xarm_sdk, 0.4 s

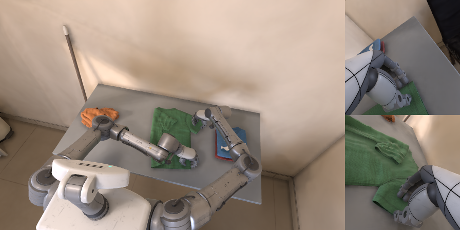R 727 -252 20, 1 4 -100, 41 91 4, 29, tips 15 28 134, 25 73 136, 7 73 135, -11 74 132. L 453 -239 19, 0 -4 -100, -18 98 -4, 23, tips 15 -31 134, 25 -70 135, 7 -70 135, -11 -70 131. Base. Camera -61 -253 1104, 60 13 -79, 22 -97 1
right.set_servo_cartesian([727.4, -252.5, 19.5, 177.8, -0.2, 155.6])
right.set_gripper_position(235)
right.move_thumb(14.9, 28.2, 134.1)
right.move_index(24.7, 73.0, 135.7)
right.move_middle(6.6, 73.1, 135.4)
right.move_ring(-11.0, 73.8, 131.6)
left.set_servo_cartesian([453.1, -239.1, 18.7, -177.7, -0.1, -169.6])
left.set_gripper_position(188)
left.move_thumb(15.3, -30.9, 133.9)
left.move_index(24.9, -70.2, 135.5)
left.move_middle(6.5, -69.9, 135.0)
left.move_ring(-11.1, -70.4, 131.4)
base.move(0.0, 0.0, 0.0)

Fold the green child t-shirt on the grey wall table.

right.set_servo_cartesian([727.7, -252.4, 14.8, 177.8, -0.2, 155.6])
right.set_gripper_position(234)
right.move_thumb(15.3, 28.2, 134.6)
right.move_index(24.6, 72.0, 135.0)
right.move_middle(6.6, 72.9, 134.7)
right.move_ring(-11.0, 73.7, 131.7)
left.set_servo_cartesian([452.8, -239.3, 16.8, -177.7, -0.1, -169.6])
left.set_gripper_position(191)
left.move_thumb(15.4, -30.6, 134.0)
left.move_index(24.8, -69.8, 135.6)
left.move_middle(6.5, -69.8, 135.0)
left.move_ring(-11.1, -70.4, 131.5)
base.move(0.0, 0.2, 0.0)
